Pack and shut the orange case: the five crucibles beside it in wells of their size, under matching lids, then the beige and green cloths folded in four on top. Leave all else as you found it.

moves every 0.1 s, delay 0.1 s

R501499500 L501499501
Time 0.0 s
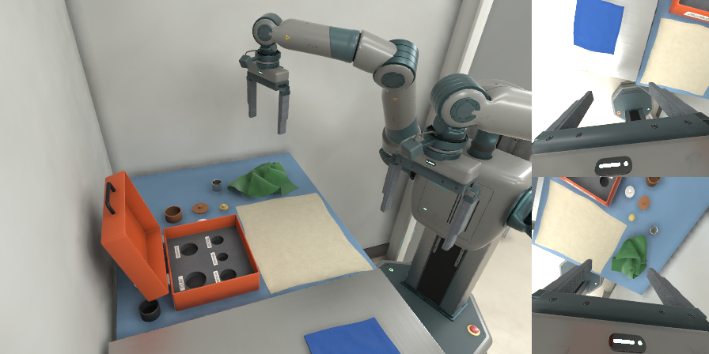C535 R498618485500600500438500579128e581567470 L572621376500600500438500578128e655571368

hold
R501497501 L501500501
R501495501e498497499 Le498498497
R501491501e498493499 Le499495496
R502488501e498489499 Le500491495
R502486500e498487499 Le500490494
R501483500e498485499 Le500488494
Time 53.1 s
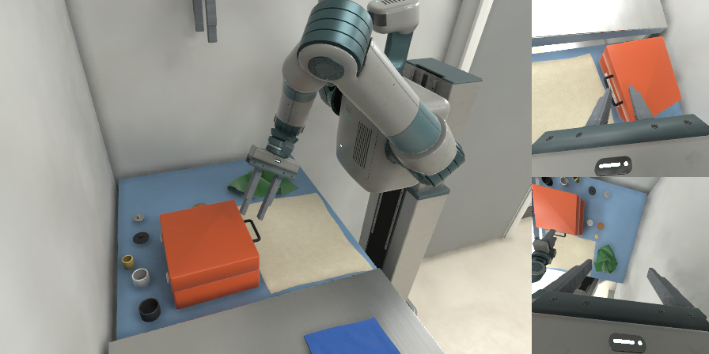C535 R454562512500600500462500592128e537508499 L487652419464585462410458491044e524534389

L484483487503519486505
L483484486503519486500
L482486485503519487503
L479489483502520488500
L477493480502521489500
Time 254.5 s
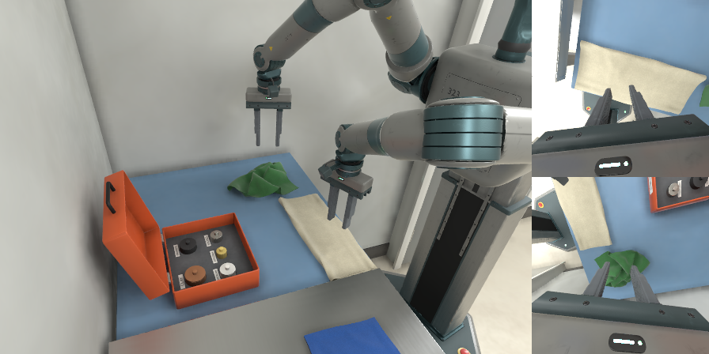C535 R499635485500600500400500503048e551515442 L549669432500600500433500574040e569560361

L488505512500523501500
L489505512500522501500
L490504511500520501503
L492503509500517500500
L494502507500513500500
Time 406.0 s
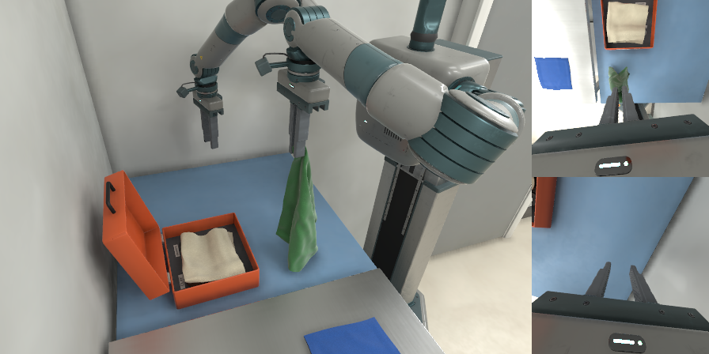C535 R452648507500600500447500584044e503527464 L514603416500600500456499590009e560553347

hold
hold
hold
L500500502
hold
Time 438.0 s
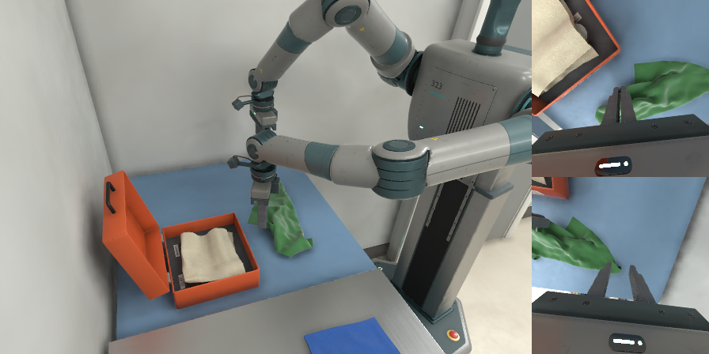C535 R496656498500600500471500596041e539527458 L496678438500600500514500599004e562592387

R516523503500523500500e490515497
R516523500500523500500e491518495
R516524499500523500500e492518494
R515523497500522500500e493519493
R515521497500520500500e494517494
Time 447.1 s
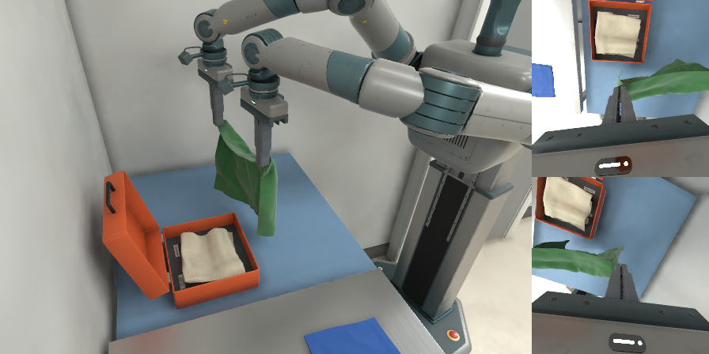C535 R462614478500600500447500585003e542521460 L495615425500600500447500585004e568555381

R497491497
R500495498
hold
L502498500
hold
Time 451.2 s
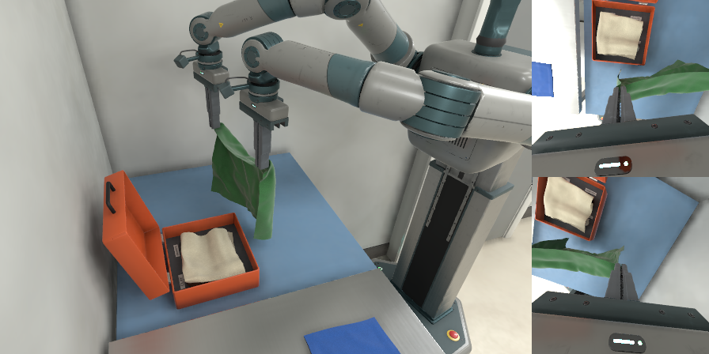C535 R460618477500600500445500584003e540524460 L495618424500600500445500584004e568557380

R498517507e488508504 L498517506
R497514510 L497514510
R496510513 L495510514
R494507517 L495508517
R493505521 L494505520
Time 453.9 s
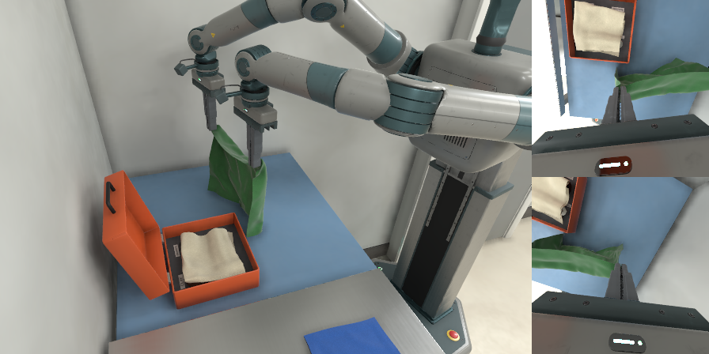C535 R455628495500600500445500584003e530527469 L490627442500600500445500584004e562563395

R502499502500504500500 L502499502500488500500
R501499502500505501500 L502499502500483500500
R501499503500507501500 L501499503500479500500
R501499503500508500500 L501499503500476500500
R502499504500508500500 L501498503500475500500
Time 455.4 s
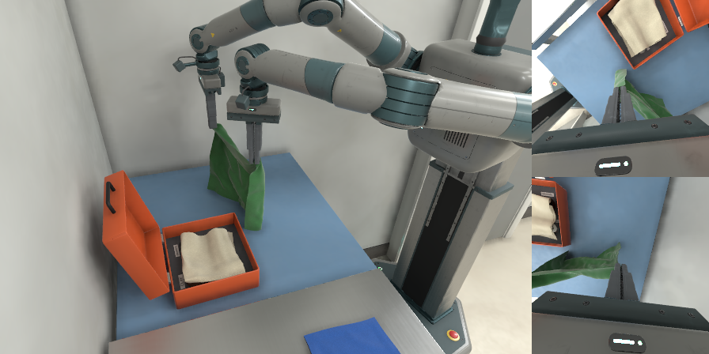C535 R455628500500600500472500596003e529529468 L490628447500600500401500511004e561561399

R502499503 L502500502500485500500
R501499502500503501500
R501499501
hold
hold
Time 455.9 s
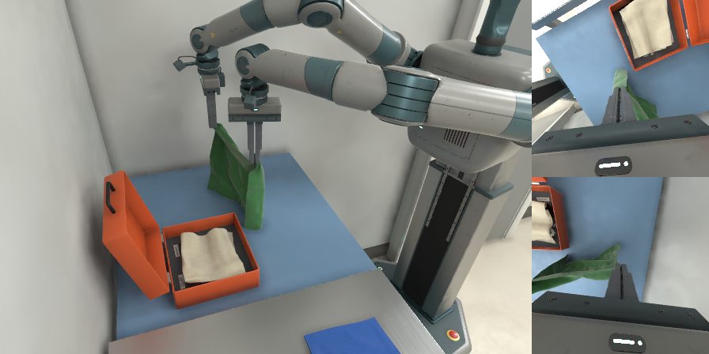C535 R455628501500600500477500597003e529530468 L490628448500600500400500495004e561560400

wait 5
R501498498500499500500 L502498497500502500500
R501497496500497500500 L501497496500506500500
R500496493500495500500 L500496493500512500500
R499495491500493500500 L499495490500517500500
R497493488500491500500 L498494488500521500500
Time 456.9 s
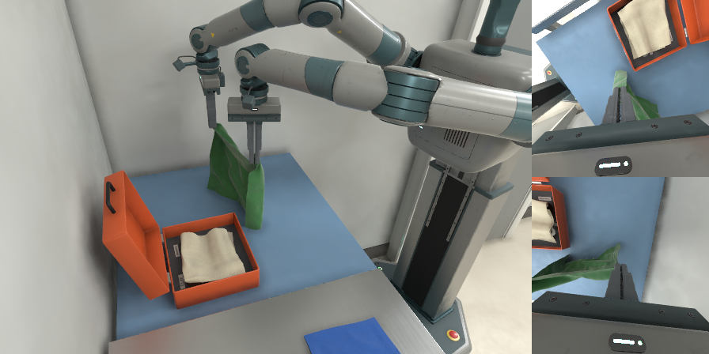C535 R455628500500600500475500597003e529529468 L490628447500600500400500500004e561560400

R497493487500489500500 L497493486500524500500
R497492486500489500500 L497493486500526500500
R497492486500489500500 L497493486500526500500
R497493486500489500500 L498494486500526500500
R497494486500490501500 L498494487500526500500
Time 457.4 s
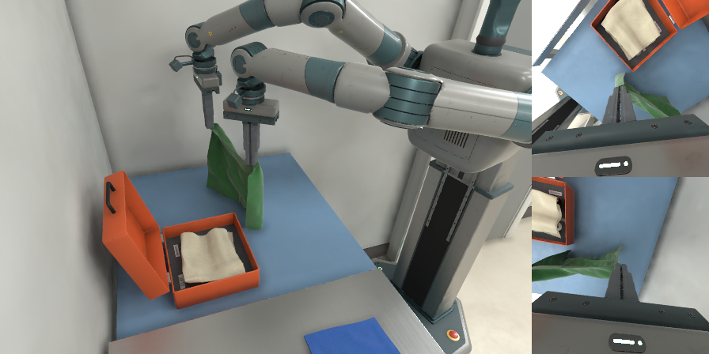C535 R453626495500600500462500593003e529529467 L488626442500600500405500531004e561560398

R498495487500491501500 L498495487500526500500
R499496487500492500500 L499496487500525500500
R499496487500493500500e497503501 L499497487500525500500
R499497488500494500500 L499497488500524501500
R499498489500494500500 L499498489500523501500
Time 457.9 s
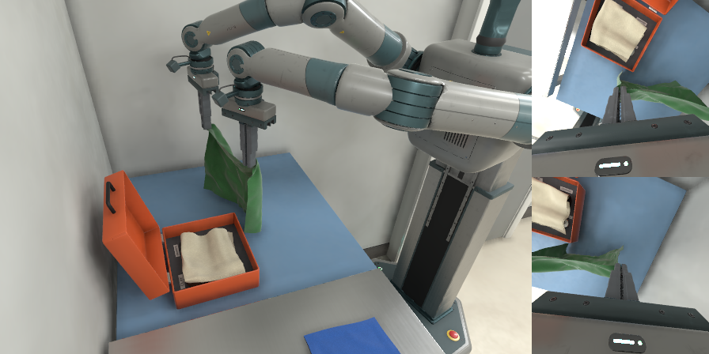C535 R452624490500600500451500587003e530529466 L487624437500600500421500561004e562561397

R500499491500495500500 L501499490500521500500
R502500493500496500500 L503501493500518500500
R505503496500497500500 L505503496500514500500
R509505500 L509505500500510500500
R513507504 L513507504500507500500
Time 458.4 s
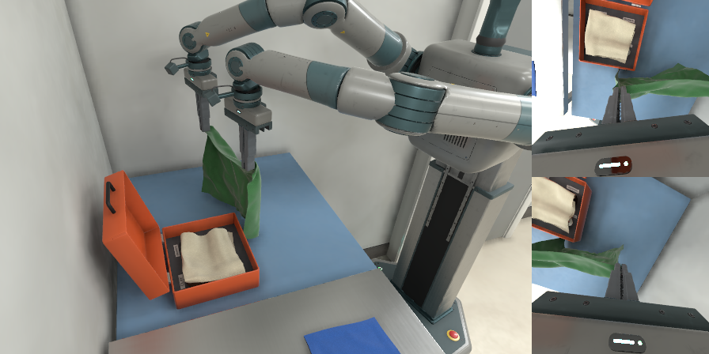C535 R451625487500600500446500584003e530530466 L486624434500600500440500580004e562562394

R517509509 L517509508
R521511512 L521511511
R524513514 L524513514500501500500
R525514515e504495500 L525515515
R526516516 L526516516
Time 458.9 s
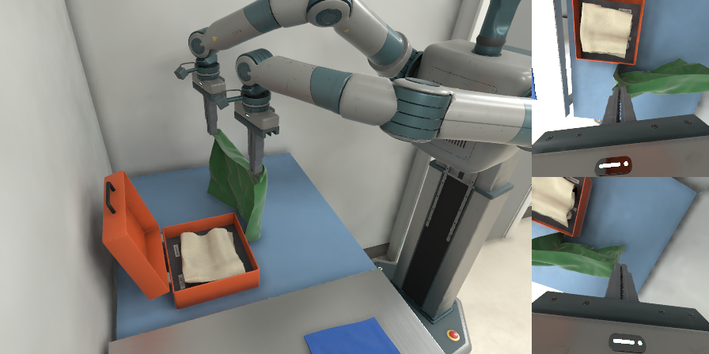C535 R457629490500600500445500584003e532528464 L492628437500600500445500584004e563563390

R526517516 L526518516
R526519516 L527520517
R526520516 L526521516
R526521516 L526522516e501507494
R527522516 L526522516e500507496
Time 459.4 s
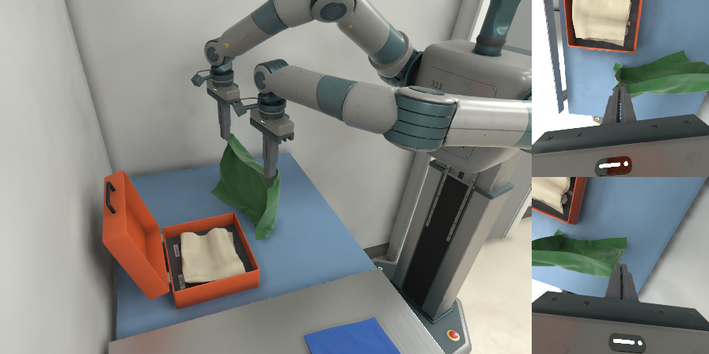C535 R467636496500600500445500584003e534526465 L501636443500600499445500584004e564565385

R527523516 L527523516
R527524517 L527523516
R525523516 L526523516
R524521515e492501509 L524522515
R520517512 L520518512
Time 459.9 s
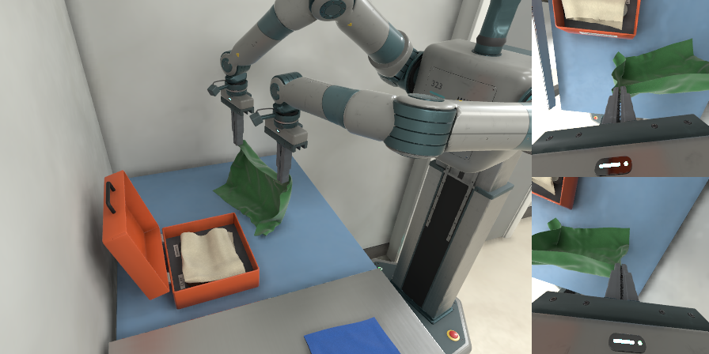C535 R476645502500600500445500584003e533525466 L511645449500600500445500584004e564568384

R515512509 L515513509
R510507505 L510507505
hold
hold
hold
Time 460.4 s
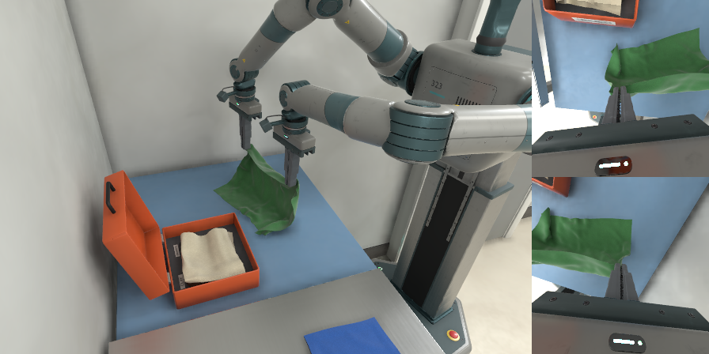C535 R481651506500600500445500584003e532525469 L516650453500600500445500584004e564570383

hold
hold
hold
hold
hold
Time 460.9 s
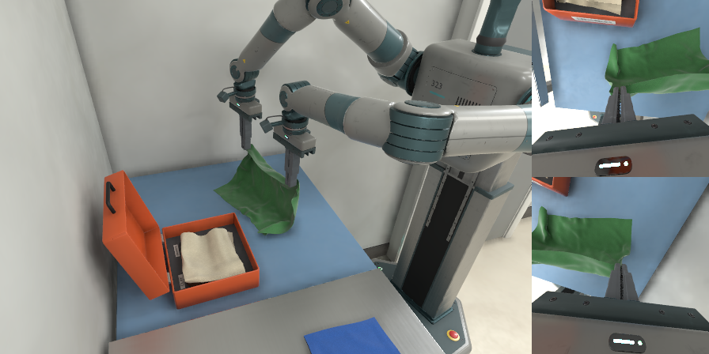C535 R481651506500600500446500584003e532525469 L516651453500600500445500584004e564570383

hold
hold
hold
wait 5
R502500500e498506497 L502500500
R502502500500499500500e498509494 L502502500
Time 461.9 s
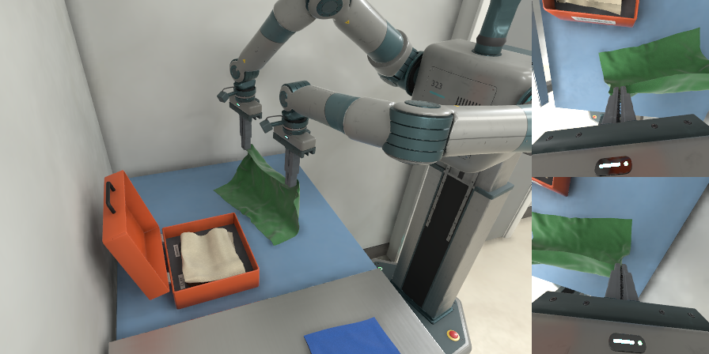C535 R481651506500600500446500584003e532525469 L516651453500600500445500584004e564570383

R502505499e497513491 L503505500500499500500
R501507499500498500500e496515490 L504507501
R501509498e495514492 L504509501500498500500
R501510498500498501500e494512495 L504510501
R501511498500498501500 L504511500500498501500
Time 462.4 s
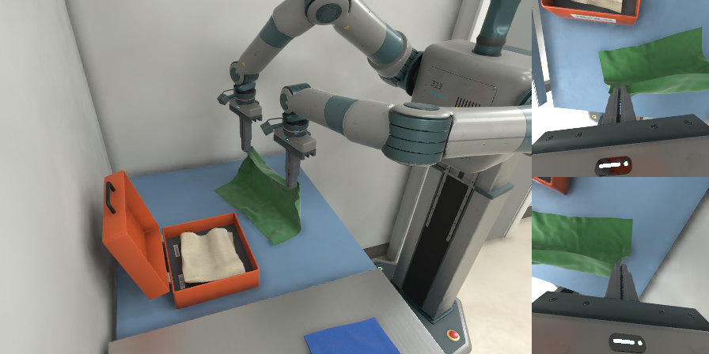C535 R481653505500600500444500583003e531528466 L517653453500600500444500583004e564572383

R500512498 L503512500
R499512497500498500500 L502513499500498501500
R497513496500498500500 L500514498
R496514495500498500500 L500514497500498500500
R495515494500498500500e493520492 L499515496
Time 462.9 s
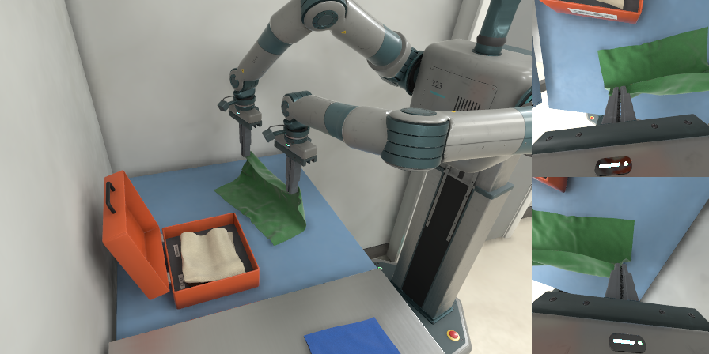C535 R481658505500600500443500582003e529531466 L517658453500600500442500582004e563574383

R494515493500498501500e494525488 L497515495500498500500
R493515492e495526487 L495515494
R491515491500498501500 L493515493
R490515490 L492516492500499500500
R489516490 L491516491
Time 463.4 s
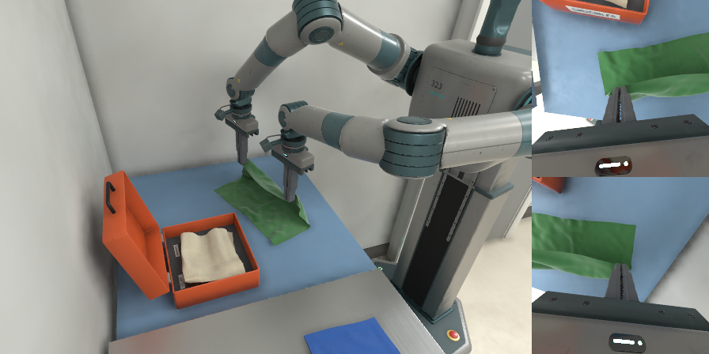C535 R478664502500600500441500580003e527539462 L515664451500600500441500581004e563578383

R488516489 L490516490500499500500
R488516489500499500500 L490516490
R488516488 L489516489
R488516488 L488516489
R488515488 L487515488
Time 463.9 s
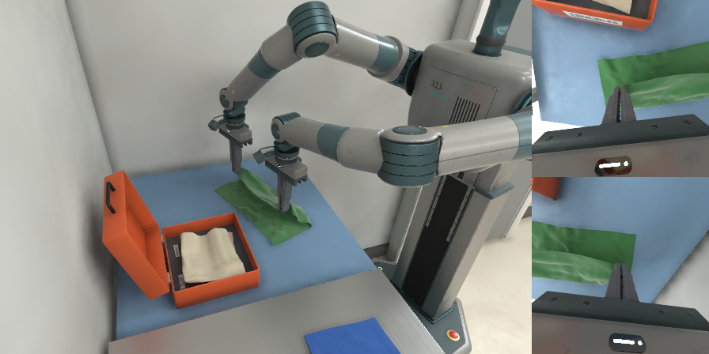C535 R473671498500600500440500580003e524546461 L511671447500600500440501580004e563583383

R487515488 L487516488
R487515488e494525495 L487516488
R487515489e496530491 L488515488
R488513489e497529491 L488513489
R489512489 L489512489
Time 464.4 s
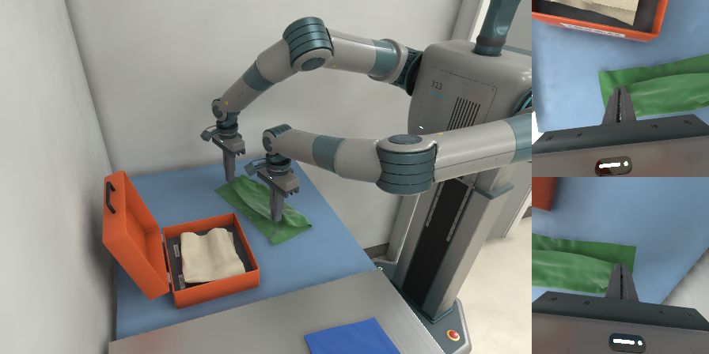C535 R467677494500600500440500580003e522554459 L505677443500600500440500580004e563588384

R490511489 L489511490
R490510490 L490510491
R490509492 L491509491
R491508493 L492508492500499501500
R493506494 L493507493
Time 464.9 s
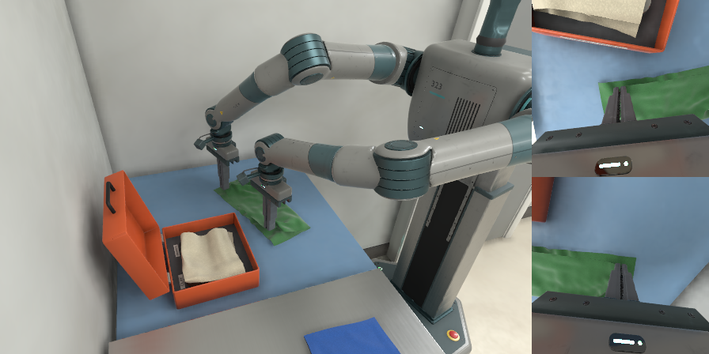C535 R463682490500600500440500580003e521561457 L501682439500600500440500580004e563592385

R495505495 L495506495
R496504496 L496504496
R498503497 L498503497
R499502497 L498502497
hold
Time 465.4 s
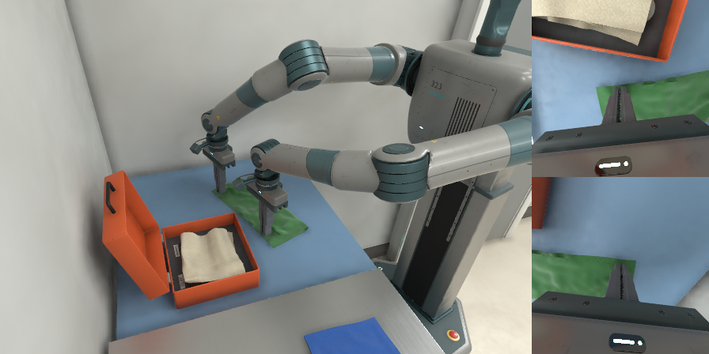C535 R460685488500600500440500580003e520565457 L498684437500600500439500579004e563594386

hold
hold
R501499500
hold
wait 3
R501499501500500500510 L503499499500500500505
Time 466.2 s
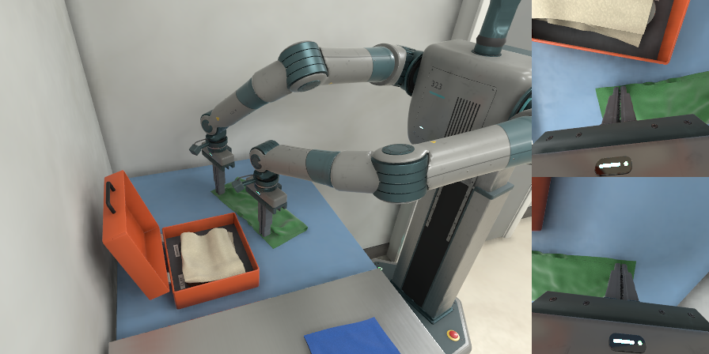C535 R459685488500600500440500580003e520565457 L498685437500600500439500579004e562594386

R500499501500500500511 L503499498500500500516
R499499503 L505499496
R498498504500500500511 L506498494500500500515
R498498505 L508498492
R497498506500500500511 L508498491500500500515
